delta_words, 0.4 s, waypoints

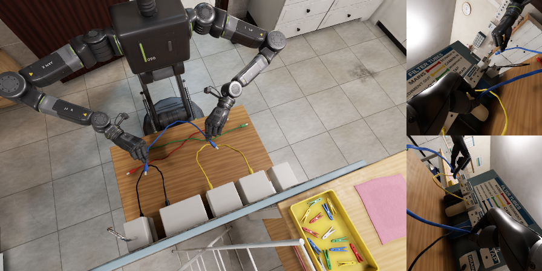R -217 842 235, 33 71 -62, 86 -50 -12, 0, tips 13 42 124, 17 51 125, 7 45 63, -10 43 56, -22 41 51. L 43 840 334, -15 77 -62, 48 60 63, 0, tips 14 -39 125, 16 -55 126, 6 -45 62, -10 -43 56, -22 -42 51. Base. Camera 1048, 2 93 38, 100 -2 0

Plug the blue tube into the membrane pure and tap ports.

R left 44 down 2 near 86 tipaway 7 ccw 18 tipleft 8t507540477i508462475m500500501r500500500l501499501 L left 113 down 5 near 117 tipnear 17 cw 20 tipleft 9t506458476i509543473m500500500r500500500l501500501 B500500500
